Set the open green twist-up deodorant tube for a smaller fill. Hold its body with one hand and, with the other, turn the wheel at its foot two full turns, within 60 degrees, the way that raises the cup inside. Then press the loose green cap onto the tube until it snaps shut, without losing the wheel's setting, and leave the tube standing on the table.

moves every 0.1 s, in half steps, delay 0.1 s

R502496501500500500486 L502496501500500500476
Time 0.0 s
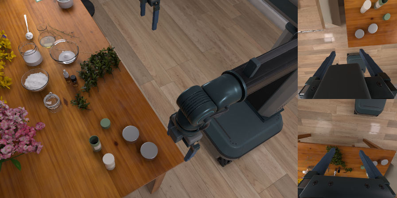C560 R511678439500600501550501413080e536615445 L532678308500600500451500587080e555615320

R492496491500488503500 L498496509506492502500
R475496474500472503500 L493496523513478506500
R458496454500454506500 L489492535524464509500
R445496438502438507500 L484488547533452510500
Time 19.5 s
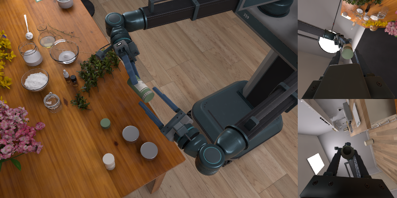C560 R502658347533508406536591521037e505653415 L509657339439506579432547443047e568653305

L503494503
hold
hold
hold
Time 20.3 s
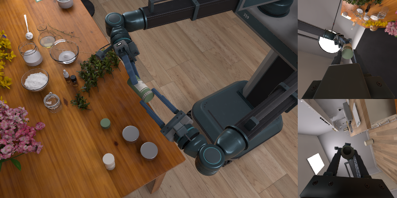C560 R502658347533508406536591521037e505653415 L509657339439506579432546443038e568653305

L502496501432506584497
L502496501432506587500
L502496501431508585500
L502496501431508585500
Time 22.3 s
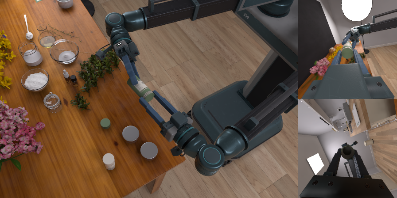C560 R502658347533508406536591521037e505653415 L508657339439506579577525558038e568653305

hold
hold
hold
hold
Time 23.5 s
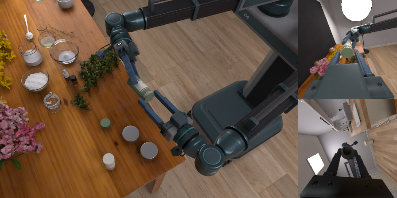C560 R501658347533508406536591521037e505653415 L508657339439506579579507561047e568653305

L502496501568494413500
L502494501568494413500
L502494501569492412500
L503494503569492412500
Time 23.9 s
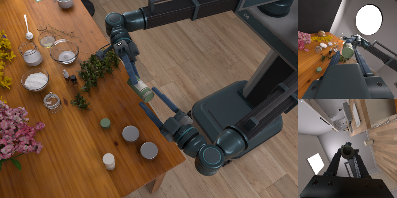C560 R501658347533508406536591521037e505653415 L508657339439506579551426545047e568653305

L502496501568492413500
L503496500568494413500
L503494500568494413500
L502494501568492413500
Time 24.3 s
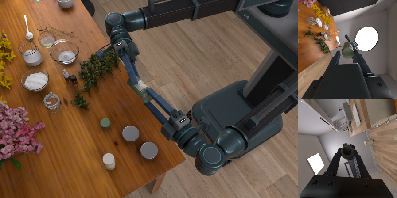C560 R501658347533508406536591521037e505653415 L508657339439506579499400507047e568653305

L502494501569492412500
L502494501568492413500
L503496500568492413500
L502496501569492412500
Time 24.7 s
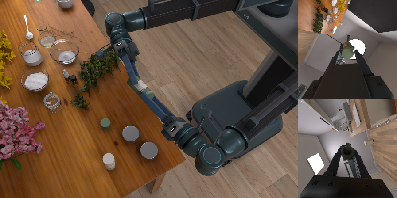C560 R501658347533508406536591521037e505653415 L508657339439506579438435456047e568653305

L502494501568492413500
L502494501569494415500
L502494501569494415500
L502496501563494419500
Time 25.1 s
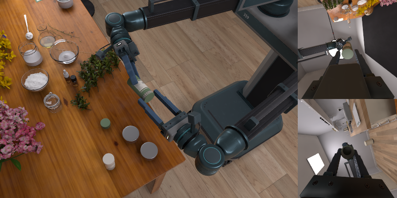C560 R501658347533508406536591521037e505653415 L508657339439506579421500439047e568653305

L503496503541496448500
L503496503515498479500
hold
L503496500500500500490
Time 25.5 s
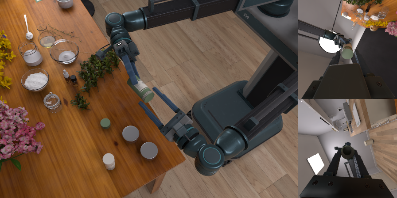C560 R501658347533508406536591521037e505653415 L508657339439506579432547444047e567653305

L503494500499500502500
hold
L502496501
hold
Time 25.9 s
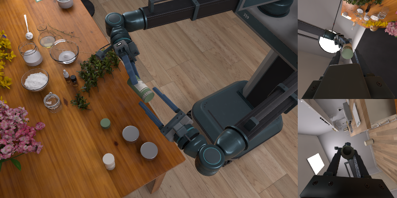C560 R502658347533508406536591521037e505653415 L509657339439506579432547444047e568653305

hold
L502496501500500500497
hold
L502496501495500506500
L502496501472502534500
L502496501447504565500
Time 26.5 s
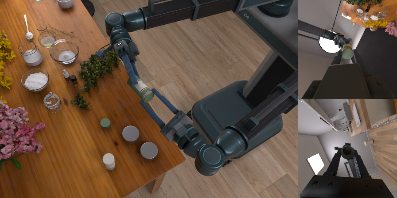C560 R501658347533508406536591520037e505653415 L509657339439506579430542442038e568653305

L502496501433506582500
L502496501429508587500
L502496501429508587500
L502494501431508588500
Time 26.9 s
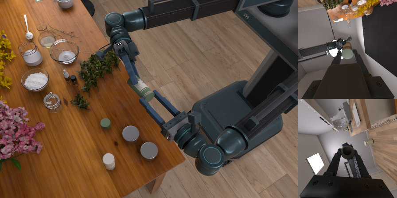C560 R502658347534508406536591521037e505653415 L508657339439506579422479441038e568653305

L503494503431508588500
L503496503429506587500
L503496503429508587500
L503496503431508585500
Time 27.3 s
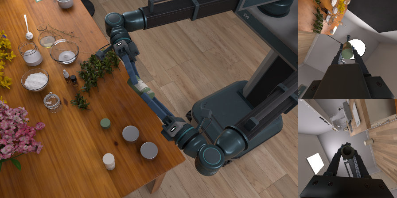C560 R502658347534508406535591521037e505653415 L508657339438506579455415472038e568653305

L503494503431508585500
L503494503431508588500
L503496503429508587500
L503496503429508587500
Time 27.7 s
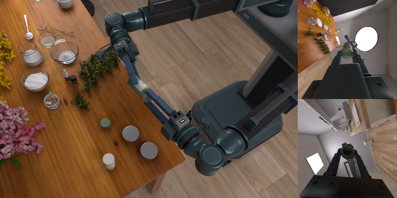C560 R502659347534509406535591521037e505653415 L508657339438506579515403519038e568653305

L503496503429508587500
L503496503429508587500
L503496503428508588500
L503496503429508587500
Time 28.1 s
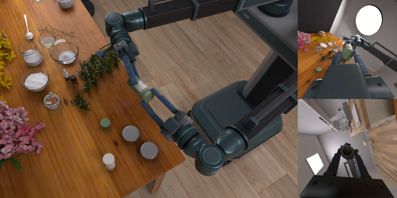C560 R502659347533509406535591521037e505653415 L508657339439506579566450555038e568653305

L502496501429508587500
L502496501434506581516
L502496501459504552500
L502496501482502521500
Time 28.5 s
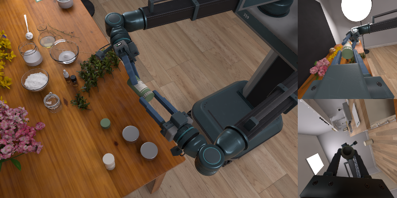C560 R501659347533509406535591521037e505653415 L508657339439506579577525558038e568653305

hold
hold
hold
hold
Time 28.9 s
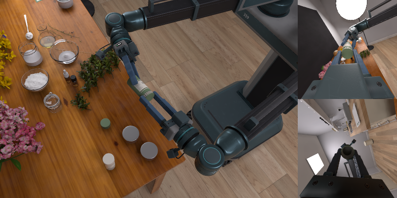C560 R501659347533509406536591521037e505653415 L508657339439506579575537555038e567653305

L503496500
hold
hold
L502496501
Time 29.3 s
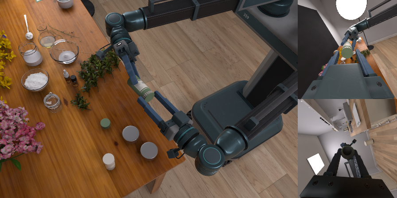C560 R502658347533508406536591521037e505653415 L509657339439506579575537555054e568653305

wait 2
L516496484500500500516
R502500501502500501500 L527498471500500497500
R500520506510502503500 L522518474500500484500
R495544512521504510500 L509540489499500467500
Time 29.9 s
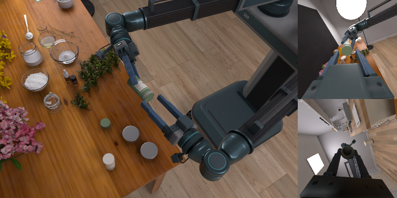C560 R501659347533509406536591522037e505653415 L512658335439507579575535555062e570653302

R490568521530504515500 L498562499497500451500
R488584529539504519500 L492578504496496439500
R486590538541506519500 L484584507494492435500
R484588544543506520500 L477584512493490437500
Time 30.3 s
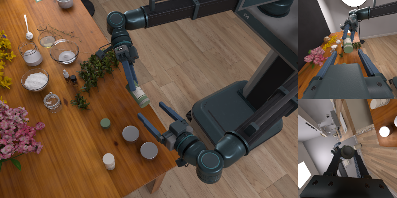C560 R499674352528533410527587541037e506653417 L511672335444530578582507556070e567653301

R483584548542506522500 L469580515491486440500
R482580553542506525500 L463576519487482442500
R482574555542504525500 L458572525485478446500
R481570560540504524500 L451568527484476447500
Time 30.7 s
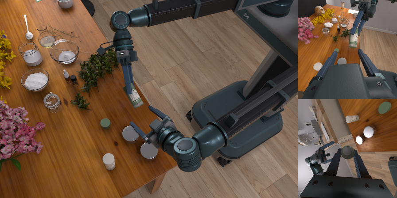C560 R495692362517562423517575564037e509653419 L503689338456557569572477566070e555653307

R478564560540504524500 L448566527482472450500
R480556561539504525500 L446560527479470454500
R481546563539502525500 L444552532477468459500
R481540565541502526500 L443544533476466464500
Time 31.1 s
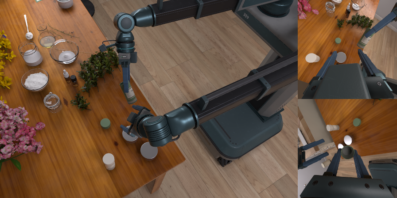C560 R491705375503583444507556583037e513653419 L492703344467579552546465582070e538653321

R480532564541502526500 L443538533475464468500
R480524564538500527500 L442532532472462471500
R481516563538500527500 L443526530471462475500
R481508560538500527500 L444520532471460481500
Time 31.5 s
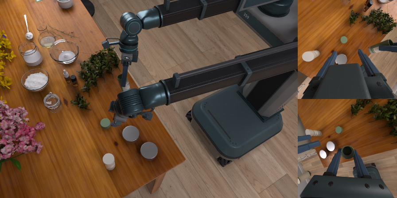C560 R486712389486594469499531595037e518652418 L480711351476593528516475596070e521652339

R483500554535500527500 L451512527472462487500
R486492548532498524500 L457504524472466492500
R489490538527498520500 L467500517477472496500
R494490526520500514500 L481496513483480499500
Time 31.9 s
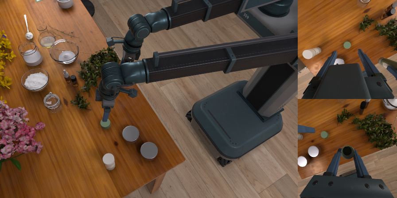C560 R482712400468594494495505600037e526653415 L469714357481598501486496599070e506653361

R497492513512500507500 L494494508492490501500
R500494506 L500494503
hold
L503496500500500500500
